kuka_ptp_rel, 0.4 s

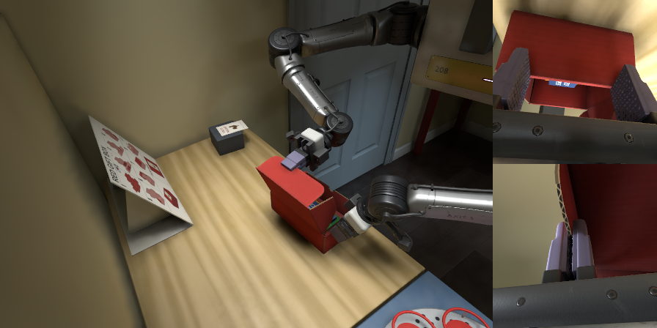R joints 87 36 -116 113 -6 -78 23, 608 -150 217, 98 -3 -19, -19 1 -98, 2. L joints 72 23 -92 84 89 -57 -34, 549 7 80, -1 -44 -90, 100 -2 0, 84. Torso joints 488. Base. Camera 1008 279 694, -42 -66 -62, -79 60 -10

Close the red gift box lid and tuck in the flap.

R: PTP_REL {A1 -1.42, A2 -0.51, A3 -0.60, A4 -1.08, A5 -4.53, A6 -1.31, A7 1.70}
R: GRIP(42.1)
L: PTP_REL {A1 -0.05, A2 0.01, A3 -0.02, A4 -0.01, A5 -0.03, A6 0.03, A7 -0.02}
L: GRIP(84.1)
